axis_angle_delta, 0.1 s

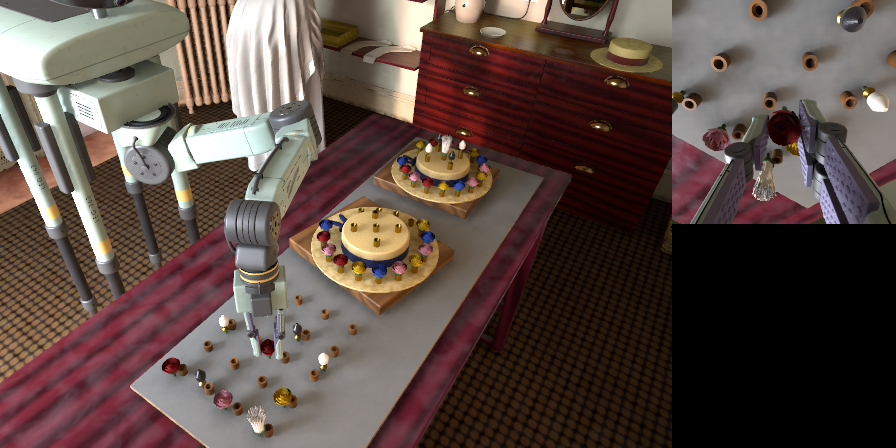R 743 -212 916, 12 -13 -98, 74 68 1, 24. Base. Camera 1152 -604 1639, -44 64 -63, 82 57 1

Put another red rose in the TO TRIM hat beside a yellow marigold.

position: 0.3 5.1 1.8; rotation: 0.10 0.57 0.82 1.2; gripper: 2.0
base: 0.0 0.0 0.0
